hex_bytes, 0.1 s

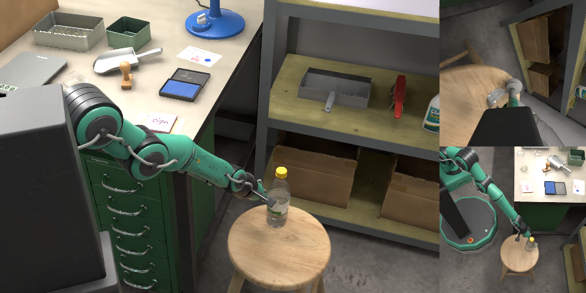R 161 1095 1003, 51 77 38, 47 -62 63, 40. Camera 1571, 0 66 75, 100 0 0

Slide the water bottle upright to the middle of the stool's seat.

7CB7EA7F88147DD837000
